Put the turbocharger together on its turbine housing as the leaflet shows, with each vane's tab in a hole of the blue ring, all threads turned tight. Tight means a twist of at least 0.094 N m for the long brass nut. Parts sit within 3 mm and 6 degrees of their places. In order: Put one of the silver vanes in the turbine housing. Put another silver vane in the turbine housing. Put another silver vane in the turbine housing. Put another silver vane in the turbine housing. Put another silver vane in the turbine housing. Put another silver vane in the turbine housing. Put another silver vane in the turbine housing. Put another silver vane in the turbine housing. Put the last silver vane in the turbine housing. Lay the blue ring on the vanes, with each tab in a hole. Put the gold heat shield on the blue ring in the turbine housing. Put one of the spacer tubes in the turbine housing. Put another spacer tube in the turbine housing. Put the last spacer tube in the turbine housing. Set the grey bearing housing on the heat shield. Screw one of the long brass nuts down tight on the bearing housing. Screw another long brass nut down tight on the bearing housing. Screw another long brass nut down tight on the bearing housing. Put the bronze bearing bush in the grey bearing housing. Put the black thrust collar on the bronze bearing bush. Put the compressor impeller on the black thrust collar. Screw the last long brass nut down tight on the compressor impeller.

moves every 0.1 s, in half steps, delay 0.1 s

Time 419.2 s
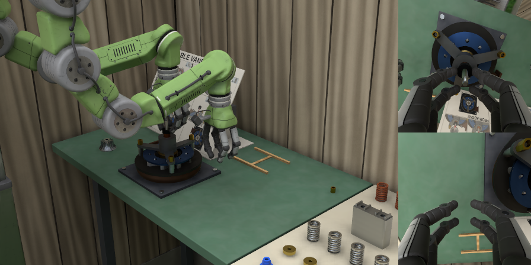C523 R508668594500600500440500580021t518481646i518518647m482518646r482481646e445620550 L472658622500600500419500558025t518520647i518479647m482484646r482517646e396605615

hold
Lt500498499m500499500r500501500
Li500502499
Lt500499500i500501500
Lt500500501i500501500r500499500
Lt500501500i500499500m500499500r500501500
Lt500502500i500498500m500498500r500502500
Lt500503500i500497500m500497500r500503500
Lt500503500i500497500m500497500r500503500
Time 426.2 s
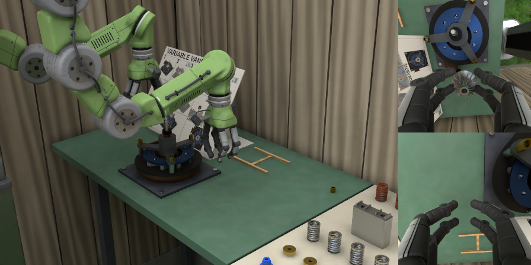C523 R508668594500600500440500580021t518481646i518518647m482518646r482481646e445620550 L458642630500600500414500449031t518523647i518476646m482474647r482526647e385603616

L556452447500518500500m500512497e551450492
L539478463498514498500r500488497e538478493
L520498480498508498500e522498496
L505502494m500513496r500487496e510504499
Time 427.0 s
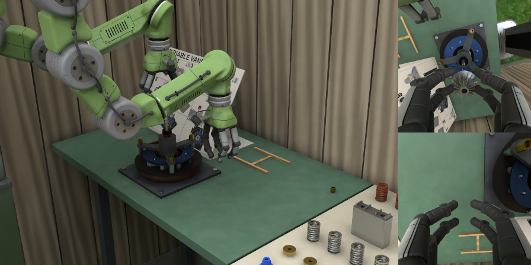C523 R508668594500600500440500580021t518481646i518518647m482518646r482481646e445621550 L467636621500600500409500459031t518523647i518476646m482474647r482526647e394596615

L500500498r500485496
L507506485
L514510471m500516495r500484496
L517512466
L515512469m500517495
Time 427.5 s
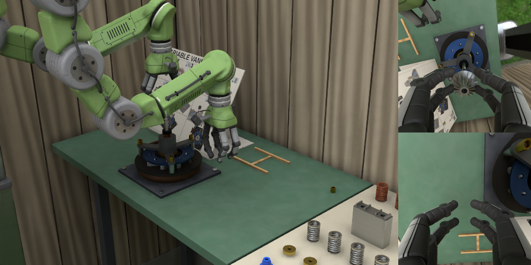C523 R508668594500600500440500580021t518481646i518518647m482518646r482481646e445621550 L469638617500600500409500459031t518523647i518476646m482474647r482526647e396598613

L508512481r500483495
L501514492m500517495
L496520498r500482495
L496528500m500518495
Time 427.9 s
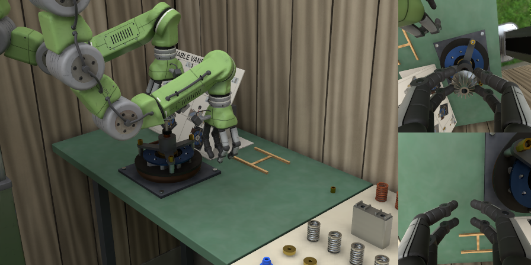C523 R508668594500600500440500580021t518481646i518518647m482518646r482481646e445621550 L472641614499600500409499459031t518523647i518476646m482474647r482526647e397600613

L496536502r500481495
L498542500m500519494
L498534500r500481494
L498522500
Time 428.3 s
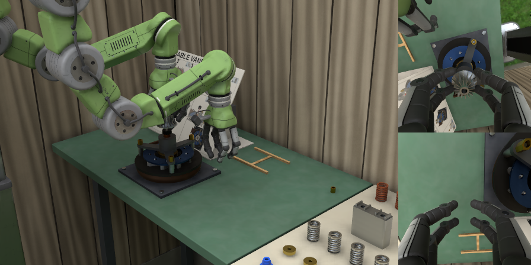C523 R508668594500600500440500580021t518481646i518518647m482518646r482481646e445621550 L471649614499600500409499459031t518523647i518476646m482474647r482526647e396604613

Lm500520494r500480494
L496500500
Lm500520494r500479493
Lm500521494
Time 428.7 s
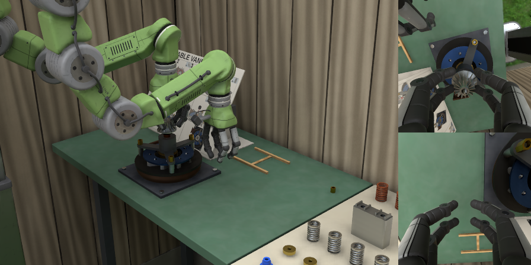C523 R508668594500600500440500580021t518481646i518518647m482518646r482481646e445621550 L471651614500600500409500459031t518523647i518476646m482474647r482526647e396605613

hold
Lr500479493
L496500500m500522493r500478492
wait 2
Lt500506500i500494500m500517494r500484494
Lt500511500i500490500m500511495r500490495
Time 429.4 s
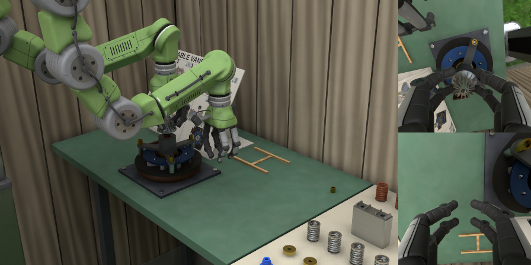C523 R508668594500600500440500580021t518481646i518518647m482518646r482481646e445621550 L471651614500600500409500459034t518525647i518475646m482474647r482526647e396605613

Lm500509496r500491495
Li500494500m500508496r500492496
Lm500506497r500494497
Lm500505498r500495498
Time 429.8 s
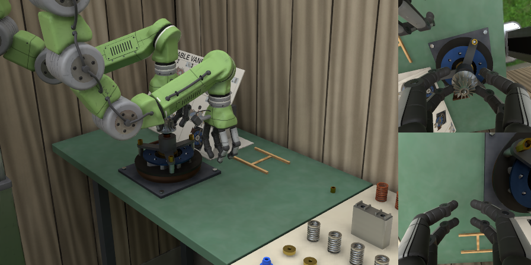C523 R508668594500600500440500580021t518481646i518518647m482518646r482481646e445621550 L471651614500600500409500459052t518534647i518466647m482473645r482527645e396605613

Lm500504499r500496499
Lm500502500r500498500
Lm500501500r500499500
Lm500500501r500500501
Lm500499501r500501501
Lm500498501r500502501
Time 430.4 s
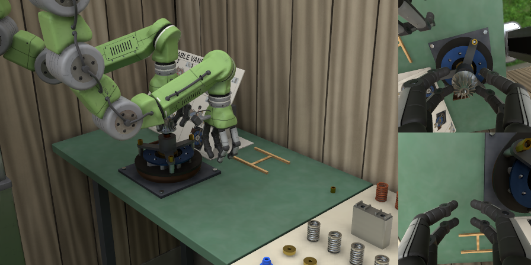C523 R508668594500600500440500580021t518481646i518518647m482518646r482481646e445621550 L471651614500600500409500459053t518534647i518466647m482472646r482528645e396605613

Lm500496501r500503501
Lm500495501r500505501
Lm500495500
Lr500503500
Lr500502500
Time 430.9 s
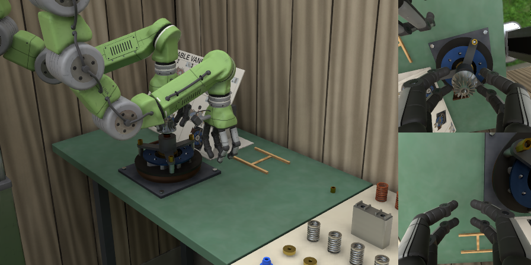C523 R508668594500600500440500580021t518481646i518518647m482518646r482481646e445621550 L471651614500600500409500459053t518534647i518466647m482467647r482533647e396605613

hold
L496492502
L493474511
L483466532
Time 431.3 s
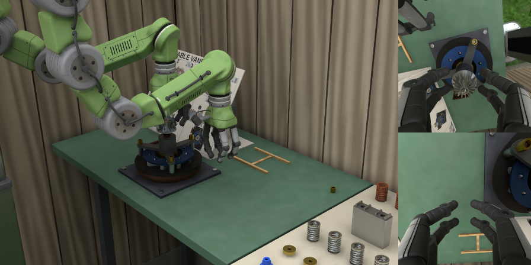C523 R508668594500600500440500580021t518481646i518518647m482518646r482481646e445621550 L471649615500600500409500459053t518534647i518466647m482466646r482534647e396604613

L467476563
L453490588
L444500601
L436504602e458500522
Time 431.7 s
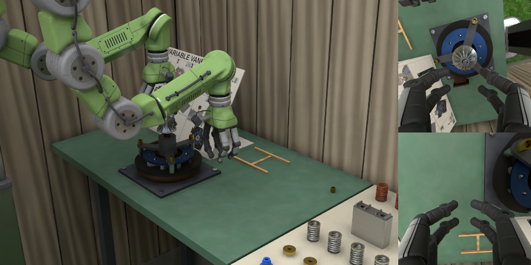C523 R508668594500600500440500580021t518481646i518518647m482518646r482481646e445621550 L463646631500600499409500459053t518534647i518466647m482466646r482534647e389604617

L430508598e455496518
L424506593
L419508589
L417508587
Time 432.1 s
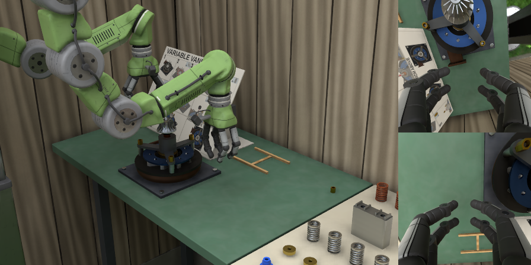C523 R508668594500600500440500580021t518481646i518518647m482518646r482481646e445620550 L448648651501600499409500459053t518534647i518466647m482466646r482534647e379604620

L415510586
L419516583
L426530575
L441540557
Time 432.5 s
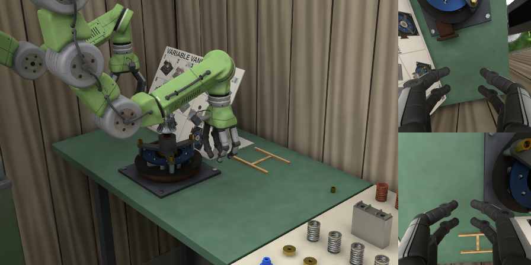C523 R508668594500600500440500580021t518481646i518518647m482518646r482481646e445620550 L432651668501600499409500459053t518534647i518466647m482466646r482534647e373605621

L463542533
L481532516
L492516505
L498504500
